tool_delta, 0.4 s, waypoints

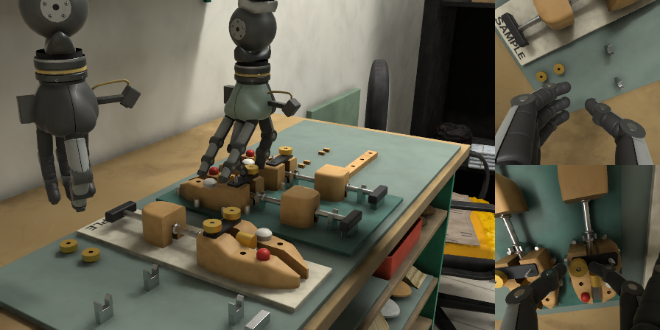R 9 332 918, 0 100 0, -61 0 -79, 29, tips 0 -24 145, 23 103 129, 0 23 146, -23 102 130. L -221 281 664, 0 100 0, 49 0 -87, 20, tips 0 19 145, 23 -18 147, 0 -18 147, -23 -18 147. Base. Camera 1320, 0 34 94, 100 -1 0

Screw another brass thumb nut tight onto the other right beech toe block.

R500501501500500483495t500505500i500500500m500497501r500501499 L500500500500500500499t500500500i500500500m500500500r500500500 B500500500
